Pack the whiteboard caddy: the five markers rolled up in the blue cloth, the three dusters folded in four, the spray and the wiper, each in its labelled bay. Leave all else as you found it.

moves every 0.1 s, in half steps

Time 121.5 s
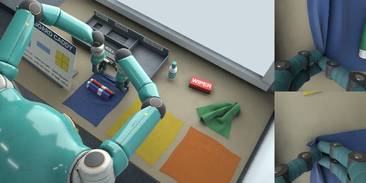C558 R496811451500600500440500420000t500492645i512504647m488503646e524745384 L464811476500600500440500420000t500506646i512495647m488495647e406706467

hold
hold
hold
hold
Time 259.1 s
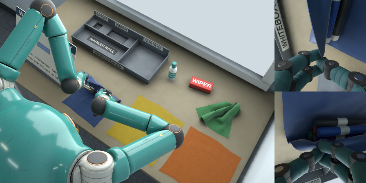C558 R478799431508573568412473539000t500495644i512506645m488504646e540757362 L446798453508575566452561436000t500503645i512495648m488500646e422697458

R487520486509502488500 L486524488508502492500
R488520489509502490500 L488526491506502491500
R490522489509504490500 L490526491506504491500
R491520494506504491500 L493522494506502493500e519534497
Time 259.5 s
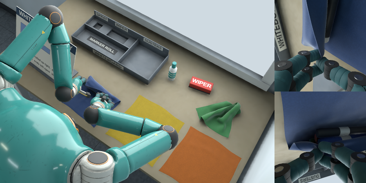C558 R475803429516567572411478540000t500495644i512506646m488504646e536763363 L443803450514571569455567441000t500503645i512495648m488500646e427706458

R495514495503502495500 L495516497503502495500e514526495
R497508497 Le507510496
R500504498500500498500 L498504500
R502500500 L500500500
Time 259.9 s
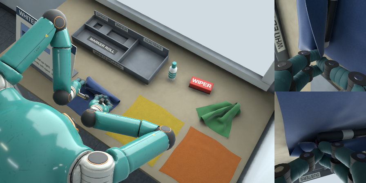C558 R475805428518565573410480540000t500495644i512506646m488504646e534764364 L443805450516569570457569442000t500503645i512495648m488500646e429709457

hold
hold
hold
hold
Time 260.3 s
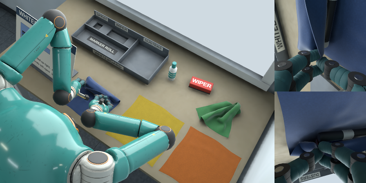C558 R475805428518565573410480540000t500495644i512506646m488504646e534764364 L443805450516569570456569442000t500503645i512495648m488500646e429709457

hold
hold
R500500500
hold
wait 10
